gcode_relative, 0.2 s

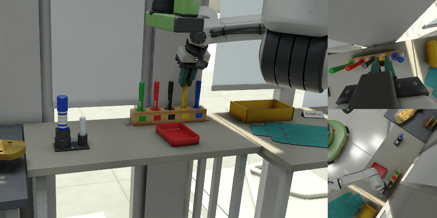R 929 -173 138, 41 -6 -91, -14 -99 0, 16. Camera -99 500 420, 83 -48 -30, -48 -87 7

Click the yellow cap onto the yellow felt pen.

G91 G1 X0.2 Y-0.1 Z-4.4 A0.0 B0.0 C0.0 S0.0
